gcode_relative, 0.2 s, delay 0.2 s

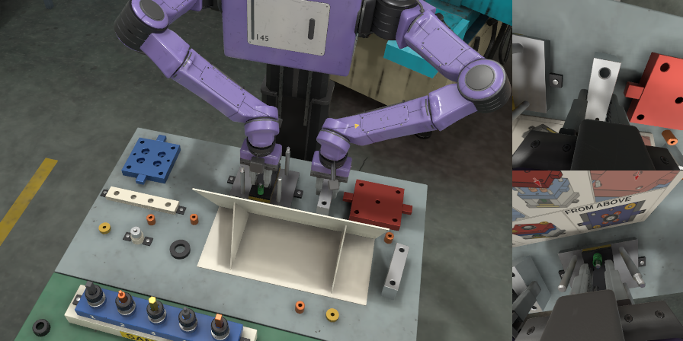R 370 1 918, 0 0 -100, 0 -100 0, 24. L 321 171 869, 0 0 -100, -1 100 0, 32. Base. Camera 1202 211 1975, -62 -17 -77, -26 97 0

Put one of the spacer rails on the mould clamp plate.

T1 G91 G1 X-15.3 Y-34.3 Z14.0 A0.1 B-0.1 C0.5 S24.4
T2 G91 G1 X-0.8 Y-19.4 Z40.1 A0.0 B0.0 C0.0 S21.5
